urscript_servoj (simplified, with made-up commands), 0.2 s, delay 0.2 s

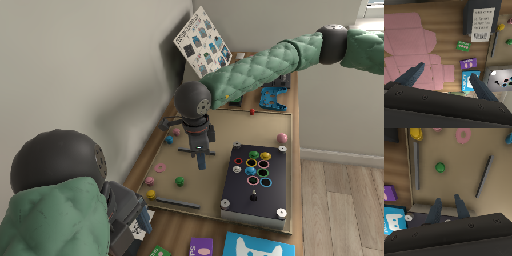R joints 86 21 -85 90 -93 94 31, 812 51 892, -1 0 -100, 61 -80 -1, 32. L joints 106 62 -94 105 100 -98 43, 742 394 1044, 0 0 -100, 0 -100 0, 110. Torso joints 556. Base. Camera 514 461 1447, 46 -61 -65, -84 -52 -11
right: servoj([1.5070, 0.3694, -1.4779, 1.5727, -1.6316, 1.6349, 0.5479])
right: rq_move(182)
left: servoj([1.8514, 1.0818, -1.6336, 1.8309, 1.7389, -1.7112, 0.7573])
left: rq_move(0)
set_torso([0.556])
set_base([0.000, 0.000, 0.0000])

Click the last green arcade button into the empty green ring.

right: servoj([1.5038, 0.2551, -1.4926, 1.3846, -1.6557, 1.6127, 0.4325])
left: servoj([1.8589, 1.0800, -1.6315, 1.8299, 1.7444, -1.7182, 0.7588])
set_torso([0.549])
set_base([0.000, 0.000, 0.0001])
